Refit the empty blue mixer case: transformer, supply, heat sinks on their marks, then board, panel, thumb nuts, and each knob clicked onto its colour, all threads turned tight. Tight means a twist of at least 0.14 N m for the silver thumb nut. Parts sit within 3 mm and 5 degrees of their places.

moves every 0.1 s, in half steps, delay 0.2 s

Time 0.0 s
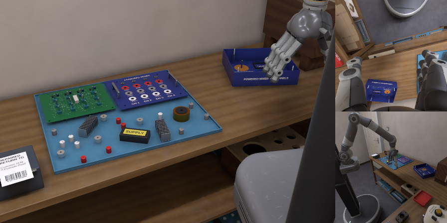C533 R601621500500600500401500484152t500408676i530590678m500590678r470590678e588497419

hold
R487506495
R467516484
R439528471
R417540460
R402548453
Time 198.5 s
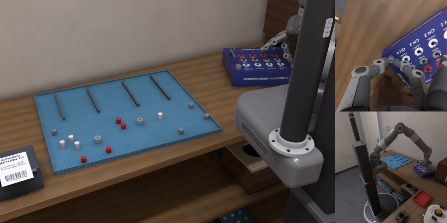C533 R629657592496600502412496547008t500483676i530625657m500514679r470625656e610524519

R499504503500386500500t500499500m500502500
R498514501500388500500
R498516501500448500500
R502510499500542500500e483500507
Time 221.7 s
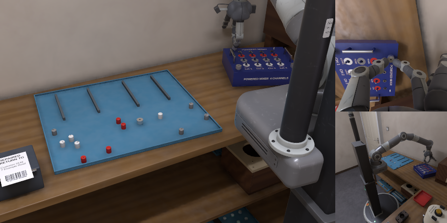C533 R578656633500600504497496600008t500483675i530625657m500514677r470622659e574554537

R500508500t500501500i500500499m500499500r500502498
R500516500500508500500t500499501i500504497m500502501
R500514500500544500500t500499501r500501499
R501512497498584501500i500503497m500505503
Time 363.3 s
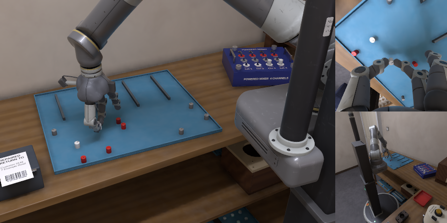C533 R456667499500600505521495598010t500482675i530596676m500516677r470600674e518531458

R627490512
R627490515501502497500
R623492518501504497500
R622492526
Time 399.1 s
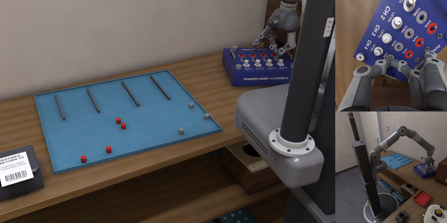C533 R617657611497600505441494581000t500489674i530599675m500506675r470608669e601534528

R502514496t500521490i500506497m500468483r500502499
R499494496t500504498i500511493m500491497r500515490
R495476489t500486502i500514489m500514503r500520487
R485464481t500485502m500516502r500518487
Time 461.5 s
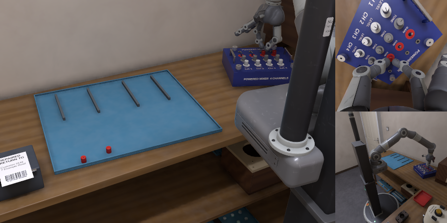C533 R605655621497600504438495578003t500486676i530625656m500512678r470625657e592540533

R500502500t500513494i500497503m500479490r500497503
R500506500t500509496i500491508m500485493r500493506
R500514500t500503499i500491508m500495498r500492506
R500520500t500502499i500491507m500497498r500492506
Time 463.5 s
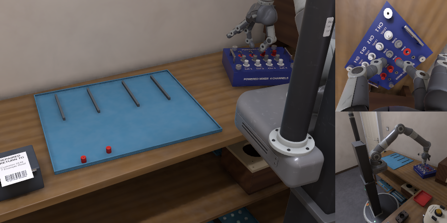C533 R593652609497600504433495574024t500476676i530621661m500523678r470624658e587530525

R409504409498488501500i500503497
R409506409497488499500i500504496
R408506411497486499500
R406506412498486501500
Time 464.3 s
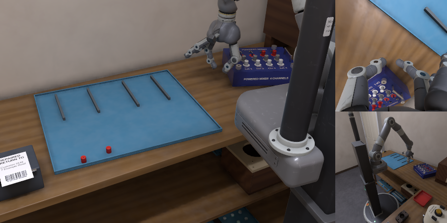C533 R551654568496600503420495560025t500475676i530625657m500523678r470623658e570513503

R408506411497486499500
R408506411499486498500
R406506409500488500500
R408504411498488501500e461498457
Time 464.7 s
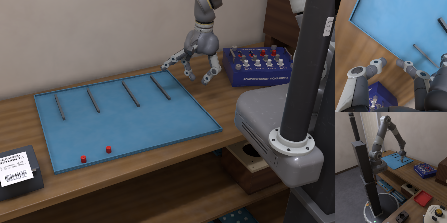C533 R530655548496600502414496550025t500475676i530625657m500523678r470623658e563509493

R410504411498486501500
R408506411500486500500
R408506411500486500500
R408506411498486501500
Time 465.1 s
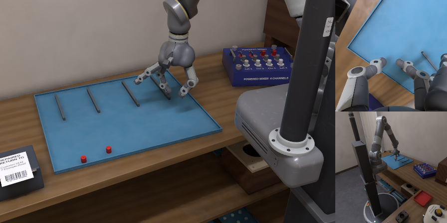C533 R509656528496600502409496542025t500475676i530625657m500523678r470623658e554509483

R408506411498488501500
R408504411501488502500
R409504409501486502500
R409506409498486501500
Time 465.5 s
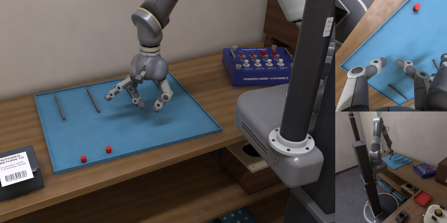C533 R488658508496600502405496532025t500475676i530625657m500523678r470623658e545511475

R410508414498488501500
R422522425498488501500
R438536438501490502500
R465542466e462532483
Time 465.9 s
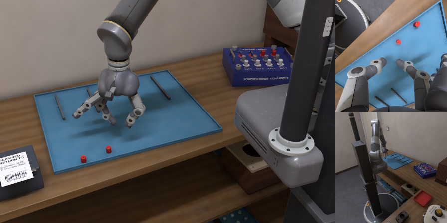C533 R468659488496600501403496523025t500475676i530625657m500523678r470623658e535516466

R487538487498498501500e474524494
R497522499e488512503
hold
hold
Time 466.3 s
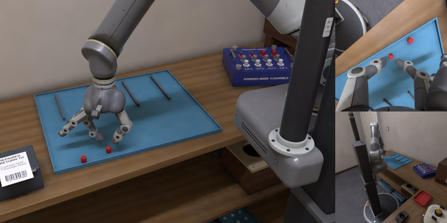C533 R461668481496600501402496519025t500475676i530625657m500523678r470623658e526523462

hold
hold
R501518502
R500534500t500502500m500498500
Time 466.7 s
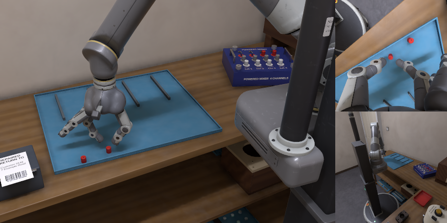C533 R461668482496600501402496519025t500475676i530625657m500523678r470623658e526524463

R498538501t500503499i500499501m500496499r500501499
R500530500t500502500i500500501m500498500r500502498
R500516500501500502500t500503499i500499501m500495499r500501499
Rt500499500i500499500m500501500r500502498
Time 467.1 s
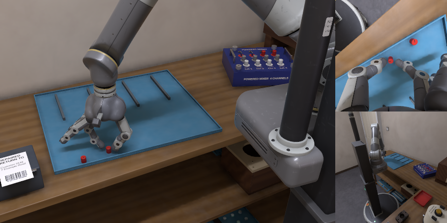C533 R461675482496600501402496519021t500477675i530625657m500521677r470623659e523527464

Rt500504499i500498501m500495498r500501499
Rt500503501i500503497m500498501r500503498
hold
Rt500503501m500498502
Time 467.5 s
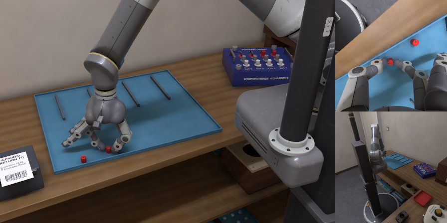C533 R461676482495600501402495519016t500479675i530619662m500518676r470622660e521528464

Rt500498500m500496500
Rt500502499m500497499
Rt500507498i500501499m500491496r500496504
Rt500512496i500497502m500486494r500493506
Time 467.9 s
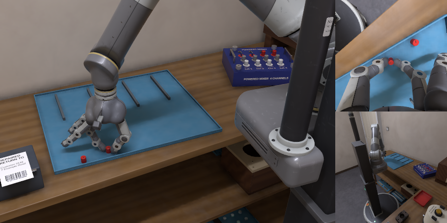C533 R461676482495600501402495519014t500480676i530621660m500516679r470624657e522528464

Rt500512495i500494505m500484493r500493506
Rt500512496i500494505m500483493r500492506
Ri500495503r500492506
Rt500511496i500496503r500492506
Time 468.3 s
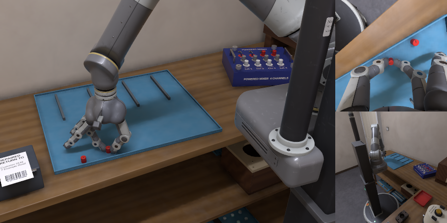C533 R461676482495600501402495519010t500482675i530614666m500516678r470618663e522528464

Ri500496503r500492505
Ri500495503r500492505
R503496501i500498501r500492504
R503476501r500492504
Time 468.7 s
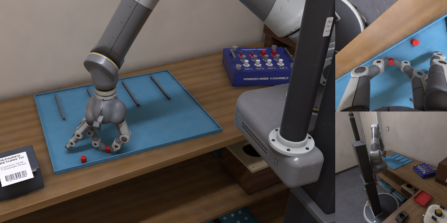C533 R461676482495600501402495519010t500482676i530609670m500516678r470608670e522528464

R505452504i500497501r500493503
R513424513500502500500i500496502r500493503
R525408526i500495503
R544412547500504500500i500494503
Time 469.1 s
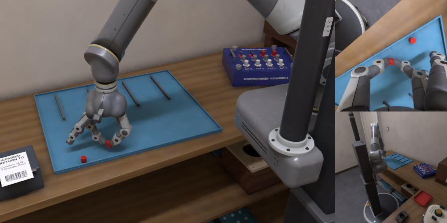C533 R462669482495600501402495519010t500482676i530605672m500516678r470599674e525525464

R561428565499506498500
R575454577499508498500
R583478586499508498500i500497501
R585492589499508498500
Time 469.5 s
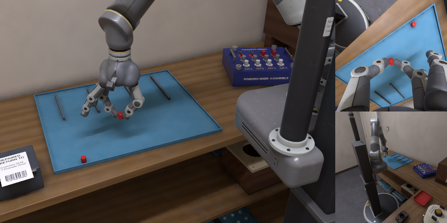C533 R473651494495600501403495523010t500482676i530598675m500516678r470595676e539513466

R585498589501508497500i500497501
R585500589502508499500
R585502589500508500500
R586500591499510498500e526498531
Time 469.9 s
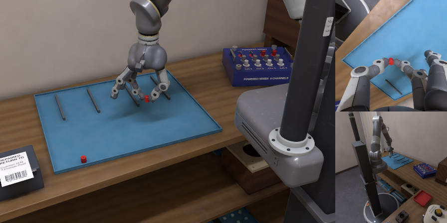C533 R492649514495600501404495529010t500482676i530595676m500516678r470595676e549508473

R586500591501510497500
R584500588502508499500
R584500588502508499500
R585500589502508499500
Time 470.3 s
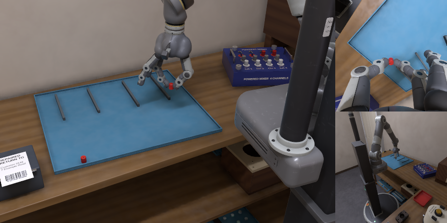C533 R511649534496600501407496535010t500482676i530595676m500516678r470595676e556507481

R585500589500508500500
R585500589500508500500
R585500589502508499500
R585500589502510499500
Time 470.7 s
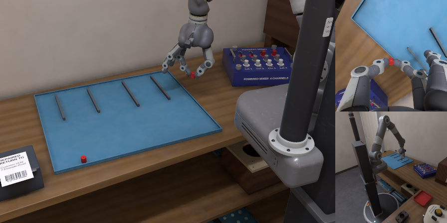C533 R530649554496600502409495541010t500482676i530595676m500516678r470595676e563508490

R585500589500510500500
R585500589500508500500
R585500589502508499500e523526547
R584500588502508499500e524530549
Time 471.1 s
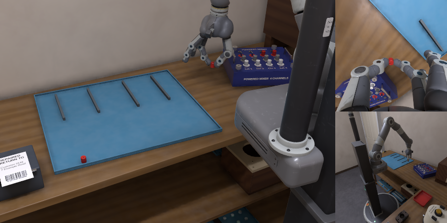C533 R550649574496600502412496547010t500482676i530595676m500516678r470595676e569512501

R584500588503508501500e528534551
R586500591503508501500e531538552
R585500589500508500500e532542553
R584500588500508500500e534548554
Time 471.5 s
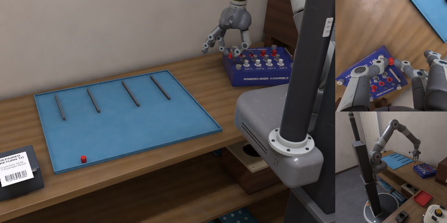C533 R569649594496600503415495552010t500482676i530595676m500516678r470595676e575519512

R583502586502508499500e536552553
R575510577503508501500e534554550
R560520563503506501500
R535526537502504499500
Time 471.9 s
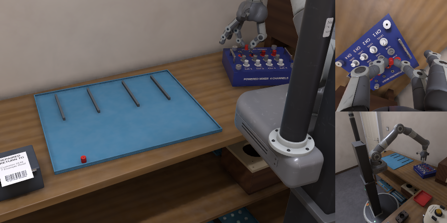C533 R587650613496600502418496558010t500482676i530595676m500516678r470595676e582530525

R512528514
R501518502
R500508500
hold
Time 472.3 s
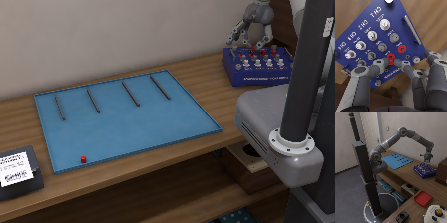C533 R594656620497600502420496560010t500482676i530595676m500516678r470595676e587539532

hold
hold
R500500500
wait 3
R500506500
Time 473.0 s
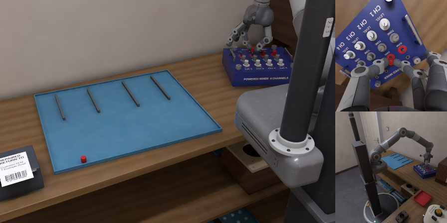C533 R594656620497600503420496560010t500482676i530595676m500516678r470595676e587540532

R500514500498500501500
R500516500
R500514500
R500508500
hold
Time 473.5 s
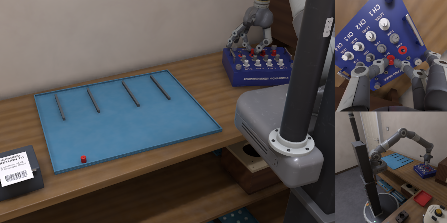C533 R594658620496600502420496560010t500482676i530595676m500516678r470595676e587541533

hold
R502500499t500508497m500487495
R500502500t500503499m500495498
R500504500t500499500m500501500
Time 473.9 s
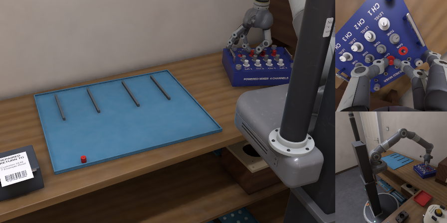C533 R594660620496600502420496560010t500482676i530595676m500516678r470595676e587542533

R500502500t500498500m500502500
R500492500t500497500m500503500
R500484500t500499500m500499500
R500478500t500499500m500501500
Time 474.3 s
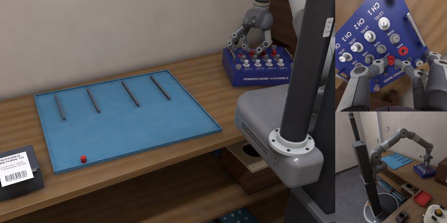C533 R594660620496600502420496560014t500481676i530595676m500518678r470595676e587542533

R499480498t500499500i500514493r500513493
R499488498i500517491r500520489
Rt500499500i500517490r500520488
Ri500516489r500516489
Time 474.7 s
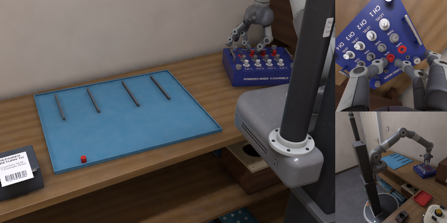C533 R594656620496600502420495560016t500479676i530598675m500519678r470598675e587540532

Rt500504500i500514489m500496500r500512491
Rt500505500i500510492m500495500
Rt500505500m500495500
Rt500505500m500495500
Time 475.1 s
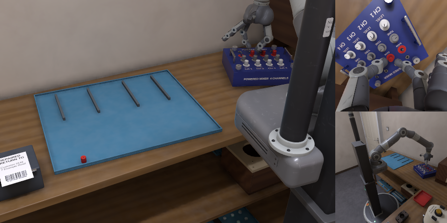C533 R594655620496600502420496560016t500479676i530621660m500519678r470621660e587540532

Rt500505500m500495500
Rt500505500m500495500
Rt500505500m500495500
Rt500501500m500499500
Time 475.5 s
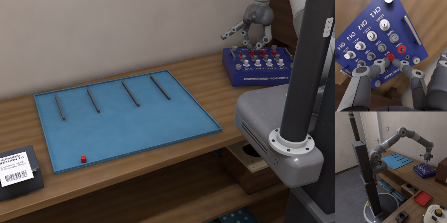C533 R594655620496600502420496560004t500485676i530624657m500512678r470624657e587540532

Rt500508496i500499501m500487494r500499501
R500502500t500519491i500496504m500471484r500496504
R500506500t500522488i500490508m500466480r500492507
R500514500t500516493m500475487r500491507
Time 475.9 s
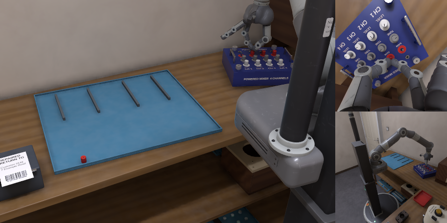C533 R594655620496600502420496560000t500489675i530624658m500508677r470624658e587540532

R500520500t500509496i500492506m500485493r500492506
R502530499t500503498i500492506m500494497r500492506
R502540499t500499500i500492505m500499500r500492505
R502538499t500511494i500494504m500483492r500494504
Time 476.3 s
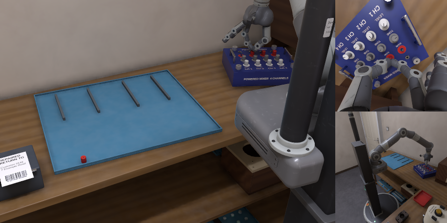C533 R594657620496600503420495559000t500490675i530614666m500507677r470614666e587540532

R503536498t500523488m500468482r500498501
Rt500530483i500496502m500459473r500497502
Ri500496502r500496502
R503532498t500528484r500496502
R503516498t500520490i500505497m500469483r500503498
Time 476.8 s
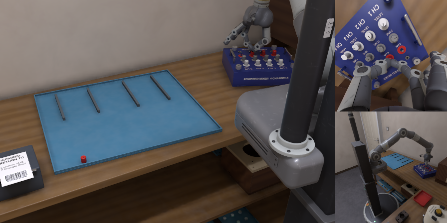C533 R594657620496600504420494559000t500490674i530606671m500506675r470607670e587541533

R502494496t500503498i500515490m500492497r500514490
R495476489500502500500t500486502i500516489m500514503r500516489
R480462477500508500500t500485502i500515489m500516503r500515488
R451468453500520500500i500509492r500510492
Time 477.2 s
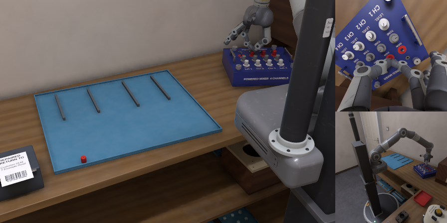C533 R594657620496600502420495560000t500490674i530609669m500507675r470609669e587540532

R425490430500530500500
R414500413499534498500m500503500e436446445
R410500407499538498500e433452441
R408502408498538501500e439458440
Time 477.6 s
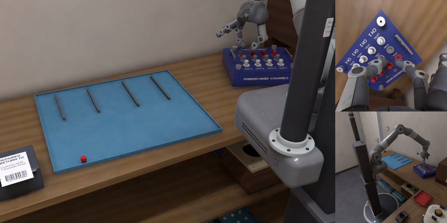C533 R584651610496600504429495570023t500476676i530623658m500522678r470624657e581530524

R408502408498538501500
R408502408497538499500
R408502408497538499500
R408504408500538500500
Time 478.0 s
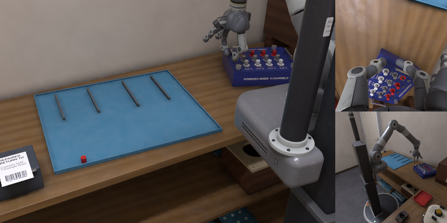C533 R564652590497600505453494588025t500475676i530624657m500523678r470625657e567520510

R409502409500538500500
R411502408497536499500
R409504409498536501500
R408504408498538501500
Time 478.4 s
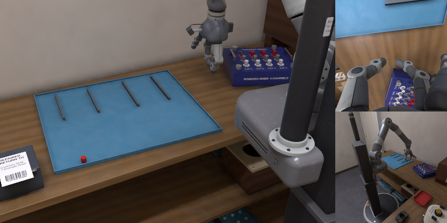C533 R543652569498600505481494598025t500475676i530624657m500523678r470625657e556514496

R408502408500538500500
R408502408499538498500e450504427
R409502409497538499500e452508426
R409504409498538501500
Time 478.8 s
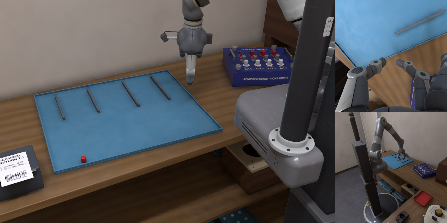C533 R523653549499600505510495599025t500475676i530624657m500523678r470625657e546512481

R408502408500538500500
R408502408500538500500
R409504409500538500500
R409504409498538501500
